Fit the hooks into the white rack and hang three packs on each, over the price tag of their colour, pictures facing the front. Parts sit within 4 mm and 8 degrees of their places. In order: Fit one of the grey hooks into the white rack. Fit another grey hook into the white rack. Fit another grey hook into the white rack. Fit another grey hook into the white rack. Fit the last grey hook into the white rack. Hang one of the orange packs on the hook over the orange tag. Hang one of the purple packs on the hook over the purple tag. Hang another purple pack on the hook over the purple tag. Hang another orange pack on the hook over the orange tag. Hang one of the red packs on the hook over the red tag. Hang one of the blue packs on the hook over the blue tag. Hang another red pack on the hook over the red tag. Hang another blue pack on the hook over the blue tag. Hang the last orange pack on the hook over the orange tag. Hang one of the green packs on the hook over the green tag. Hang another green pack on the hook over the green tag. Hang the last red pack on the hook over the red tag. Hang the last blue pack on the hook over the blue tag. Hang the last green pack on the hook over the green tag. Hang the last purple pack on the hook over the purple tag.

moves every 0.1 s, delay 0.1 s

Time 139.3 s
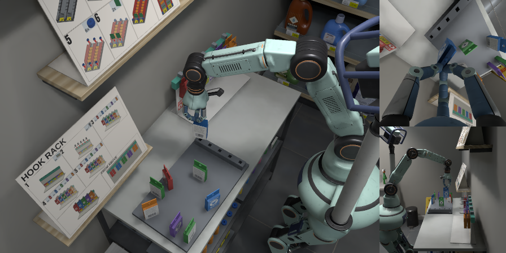C552 R504773480501600499458500409000t500492645i505505644m495505644e583683457

R514502542500534499500
R514501542500534499500
R514501541500534499500
R515501541500533499500
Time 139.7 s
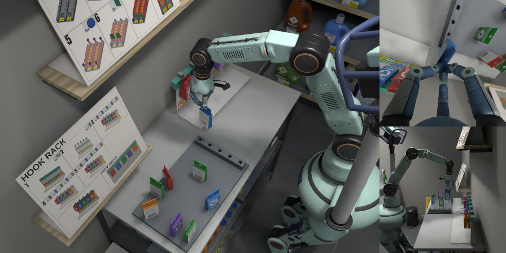C552 R510773499501600498418500442000t500492645i505505644m495505644e584684465

R515501541501533499500
R515502542501534499500
R514502541500533500500
R514501542500534500500
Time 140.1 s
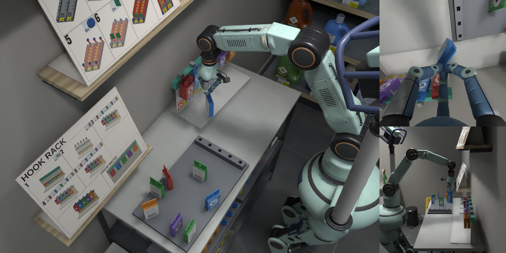C552 R517774517501600497401500489000t500492645i505505644m495505644e586686472

R514501542500534500500
R515502542500534500500
R514502542500532500500
R510503540500530499500
